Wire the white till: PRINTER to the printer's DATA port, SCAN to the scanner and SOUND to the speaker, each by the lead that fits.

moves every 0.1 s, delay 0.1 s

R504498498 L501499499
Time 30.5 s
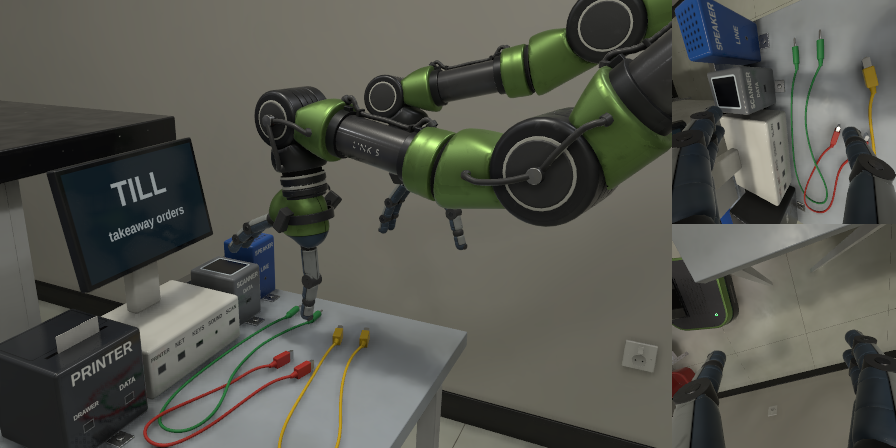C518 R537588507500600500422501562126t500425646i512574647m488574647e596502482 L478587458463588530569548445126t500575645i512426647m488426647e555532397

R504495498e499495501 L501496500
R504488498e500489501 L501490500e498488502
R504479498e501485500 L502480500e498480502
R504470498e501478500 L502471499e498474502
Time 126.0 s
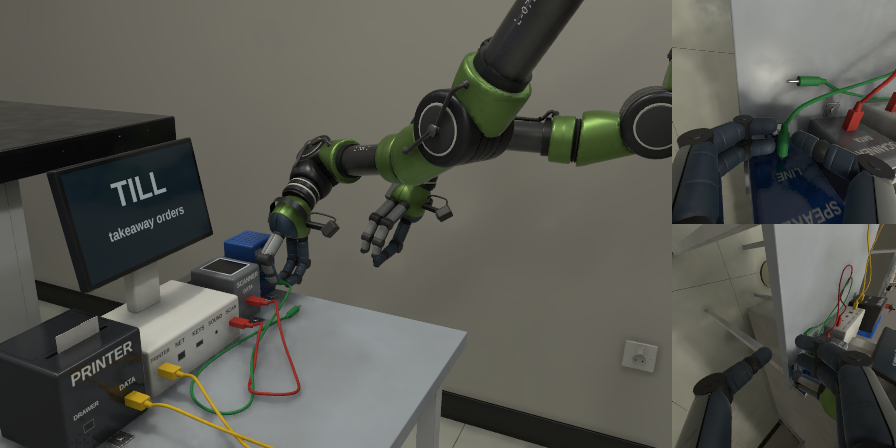C518 R517596505446568450468429437025t500478645i512520647m488520647e623537492 L475608493480594471458466416015t500516629i512484630m488484630e543534458

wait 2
Lt500496501i500505500m500504500
hold
Lt500496500m500504500
Lt500495500i500505500m500505500
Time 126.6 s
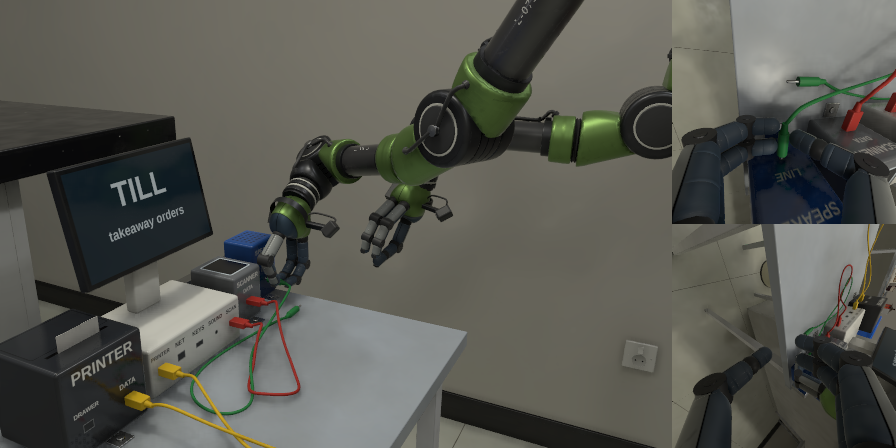C518 R517596505446568450468429437025t500478645i512520647m488520647e623537492 L475608493480594471458466416008t500513630i512489630m488487630e543534458

Lt500500499i500505500m500499500
Lt500499500i500500501m500501500
Lt500493496i500504498m500505498
Lt500487492i500508495m500510495
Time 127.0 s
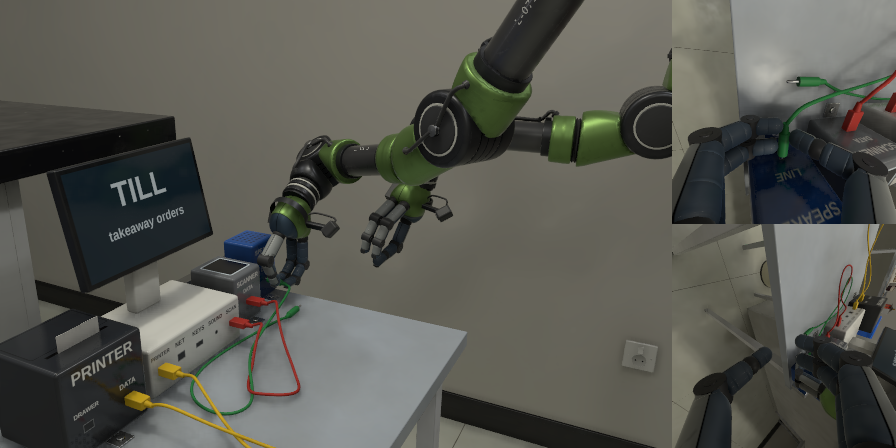C518 R517596505446568450468429437025t500478645i512520647m488520647e623537492 L475608493480594471458466416006t500512630i512490631m488488631e543534458

Lt500484489i500511493m500512493
hold
L500499500500500499500
L498498502499500497500
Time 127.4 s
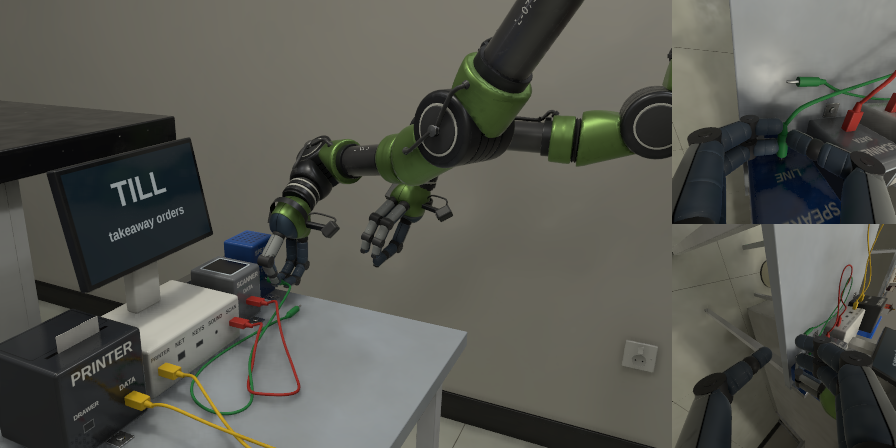C518 R517596505446568450468429437025t500478645i512520647m488520647e623537492 L475608493480594471458466416004t500510628i512491630m488489630e543534458

L495498503
L493498504499500498500
L492498504500500499500
L491498505
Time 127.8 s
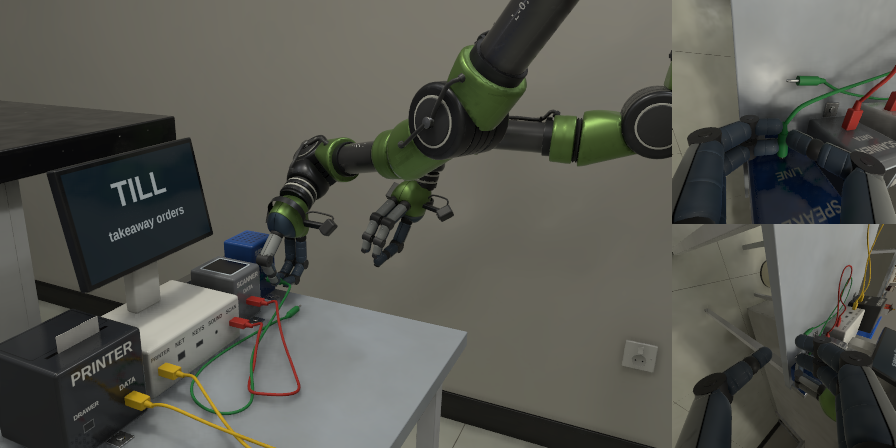C518 R518596505446568450469429437025t500478645i512520647m488520647e623537492 L475608493483594469457465417003t500510628i512490630m488489630e541531460

R500500500 L491498505
hold
L496499502
L499499501
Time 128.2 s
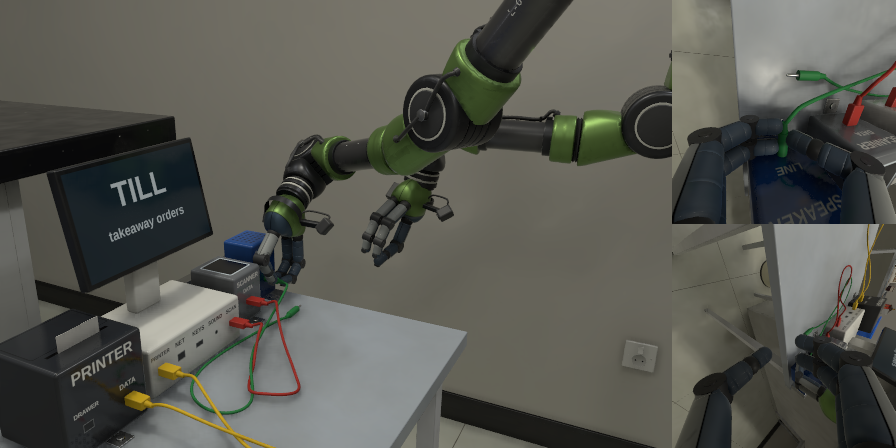C518 R518596505446568450469429437025t500478645i512520647m488520647e623537492 L474607494483594469457465417003t500510628i512491630m488489630e539530462

L501499499
L503499499
L503499498
hold
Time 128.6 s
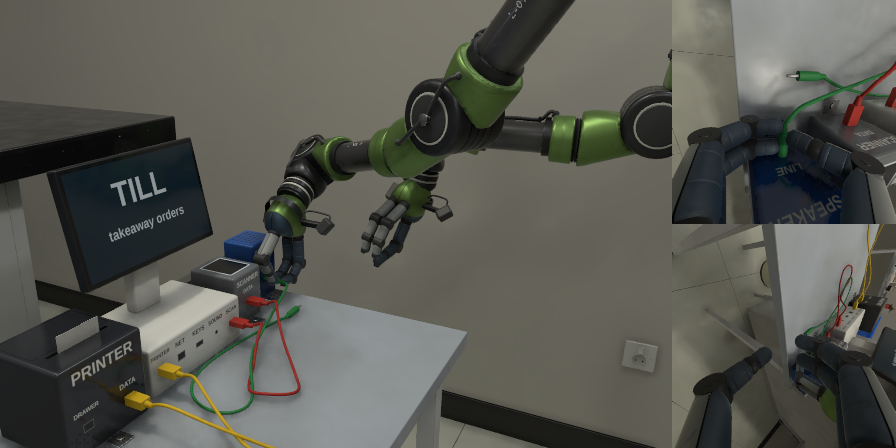C518 R517596505446568450468429437025t500478645i512520647m488520647e623537492 L474607494483594470457465417003t500510628i512491630m488489630e540531461

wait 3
Lt500488492i500509495m500510495
Lt500496496i500503497m500504497
Lt500504500i500495500m500497500
Lt500507501i500493500m500495500
Lt500508502i500493501m500494501
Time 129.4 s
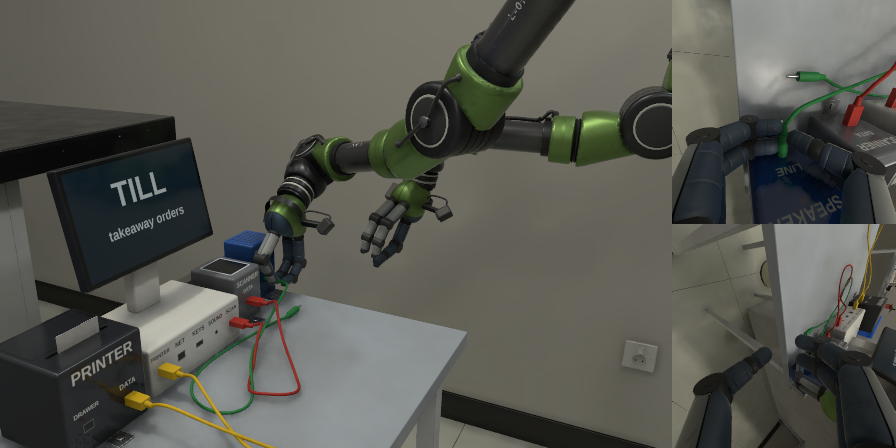C518 R517597505446568450468429437025t500478645i512520647m488520647e623537492 L474607494483594470457465417006t500511628i512489630m488488630e541531460

Lt500507502
Lt500505501i500498500m500498500
hold
Lm500501500
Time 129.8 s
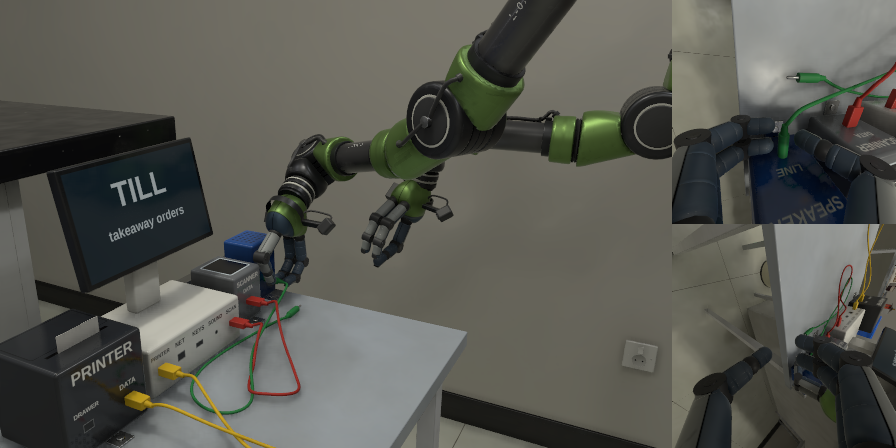C518 R517596505446568450468429437025t500478645i512520647m488520647e623537492 L475607494483594470457465417020t500520630i512483630m488483631e541531460

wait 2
R509499510 L503495500m500499500
R518499522 L505490501501502499500m500499500
R532499540 L509482502502507499500
R542500554 L515477503503513498500t500499500
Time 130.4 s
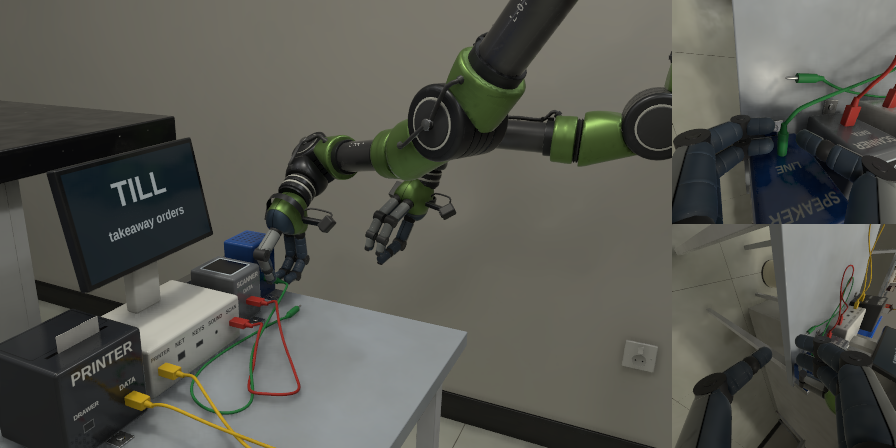C518 R520596509446568450468429437025t500478645i512520647m488520647e624538493 L475606494483594470456466417021t500520630i512483630m488483631e542532460

R549499563 L523476503505521497500t500498500
R551499564 L530479504506528496500
R544499556 L535485506506533495500
R534499543 L537491509505535494500
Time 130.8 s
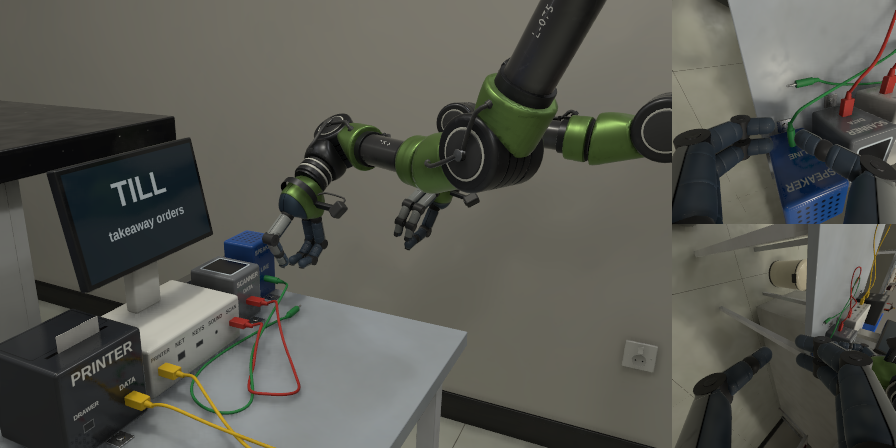C518 R537596531446568450469429437025t500478645i512520647m488520647e633540499 L484598496481596482432474431019t500519630i512483630m488482631e554542447

R521500526 L538495511505535493500
R511500513 L538497512504535492500
L538497512504535492500
L538497512503535492500
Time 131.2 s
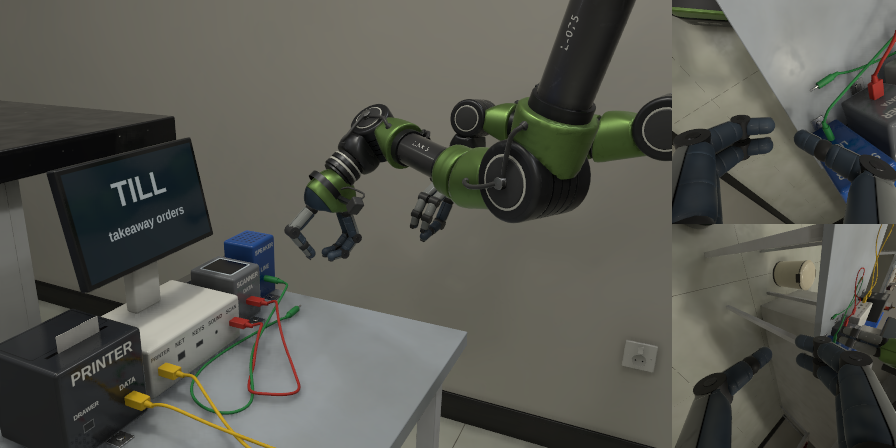C518 R542596538446568450469429437025t500478645i512520647m488520647e635540501 L496597501484599493409483462019t500519630i512483630m488482631e563547436

L538497512502534492500
L538498512501534491500
L538498513501534491500
L536498513500533491500
